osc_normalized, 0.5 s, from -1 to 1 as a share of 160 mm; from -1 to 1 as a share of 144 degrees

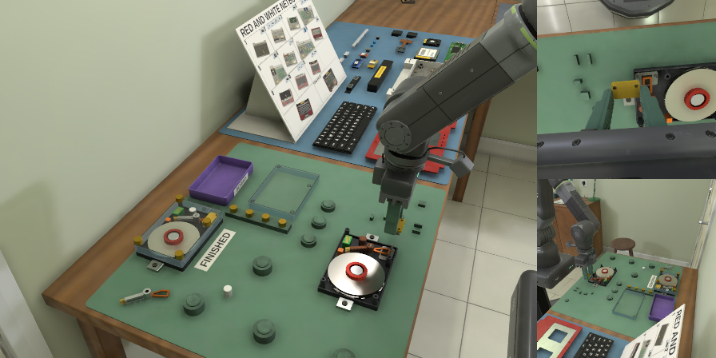R 394 -87 60, 0 1 -100, -1 100 1, 33. Base. Camera 320 574 616, 35 -73 -59, -91 -42 -2

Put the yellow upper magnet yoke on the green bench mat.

[-0.106, -0.578, -0.012, 0.000, 0.000, 0.000, 0.99, 0.000, 0.000, 0.000]
